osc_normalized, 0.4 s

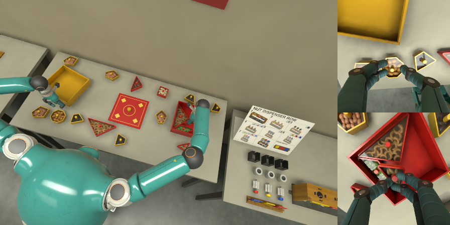R 599 -419 108, 6 0 -100, 90 -43 5, 0, tips 0 -10 144, 12 13 147, -12 1 142. L 348 347 106, 1 0 -100, 0 -100 0, 26, tips 0 22 146, 12 -21 146, -12 -20 146. Base. Camera 42 -315 1208, 44 4 -89, 37 -92 14

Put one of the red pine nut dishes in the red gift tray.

[-0.003, 0.001, -0.129, 0.004, -0.002, -0.013, 1.00, 0.000, -0.008, 0.001, 0.000, -0.007, -0.006, 0.000, 0.000, 0.000, 0.000, 0.000, 0.000, 0.000, 0.000, 0.000, 0.59, 0.000, 0.000, 0.000, 0.000, 0.000, 0.000, 0.000, 0.000, 0.000, 0.000, 0.000, 0.000]
